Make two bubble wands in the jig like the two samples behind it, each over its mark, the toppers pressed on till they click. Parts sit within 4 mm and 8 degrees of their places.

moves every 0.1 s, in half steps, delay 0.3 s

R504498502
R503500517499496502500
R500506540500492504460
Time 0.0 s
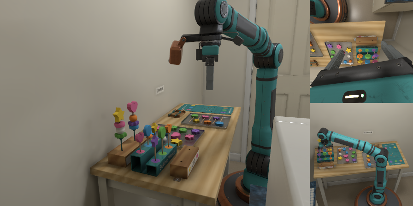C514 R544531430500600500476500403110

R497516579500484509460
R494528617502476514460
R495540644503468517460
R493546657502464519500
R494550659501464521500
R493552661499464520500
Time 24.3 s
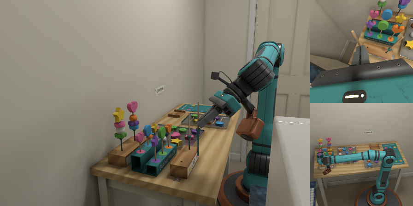C514 R532560414424565493491500600003

R447516519
R459518516
R473514509
R486512506
R494510504
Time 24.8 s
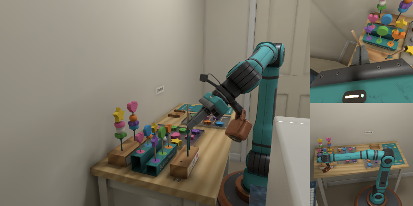C514 R523562417424565493491500600003

R499508502
R502510501
R504512502
R504522502
R504532502
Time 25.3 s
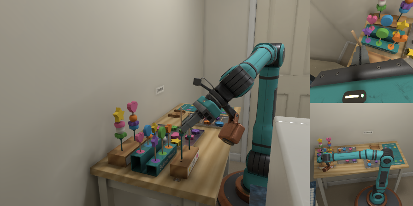C514 R519565418424565493491500600003

R502538501
R501540503
R501530503499498497500
R501522503
hold
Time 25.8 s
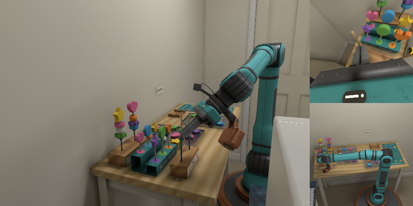C514 R519570418424564493491500600003

R501504503498500499527
hold
hold
R502498501500500500500
hold
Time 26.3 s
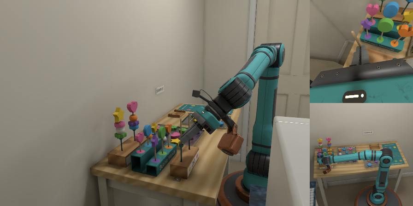C514 R518575418425565492490501600006

hold
hold
hold
R524484505
R546468507501502498521
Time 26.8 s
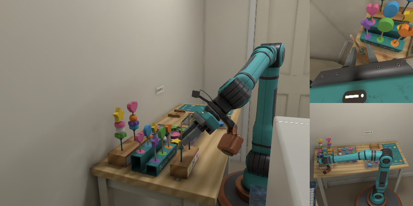C514 R518575418425565492490501600030

R567432517501512494500
R575400528501524485500
R572380548501534480500
R562376570501538476500
R537396602499540475500
R509426629497542474500
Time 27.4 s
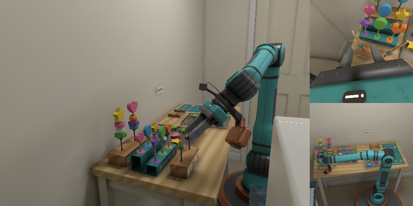C514 R526568420426567496495501600051

R480464646496542476500
R459496653496542476500
R444524648496542476500
R435542644493542477500
R428556639491542478500
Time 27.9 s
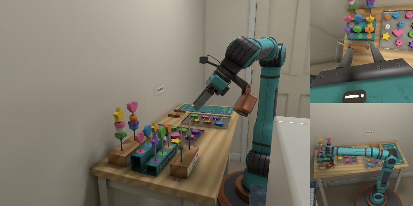C514 R532550438439578512521501598051

R425566632491542478500
R423572627488542479500
R423578623488542479500
R423582618487542480500
R422586615487540480500
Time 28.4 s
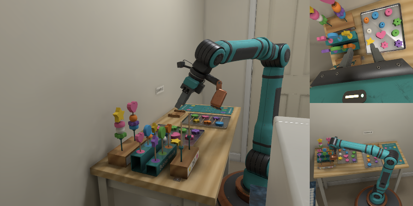C514 R521557466457588522546501589051

R422592611485540481500
R423594607484540483500
R425600599484540483500
R431602591483540485500
R445592571486534489500
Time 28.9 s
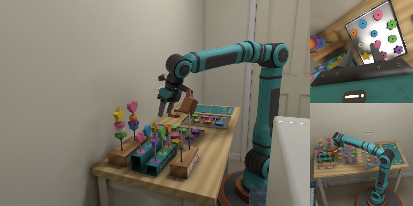C514 R506573488476594522568500573051

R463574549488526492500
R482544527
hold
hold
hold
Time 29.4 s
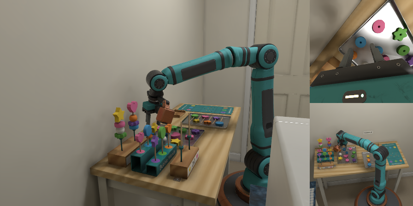C514 R493592504490598516584500554051

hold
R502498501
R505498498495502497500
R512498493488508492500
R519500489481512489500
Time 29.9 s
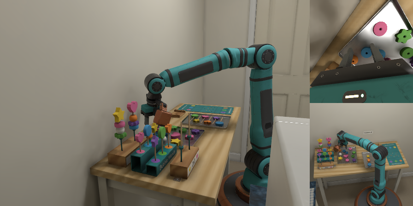C514 R492595506491598515585500552051

R521502488477514487500
R519508489478512490500
R515516492482508491500
R511524496
R507528499
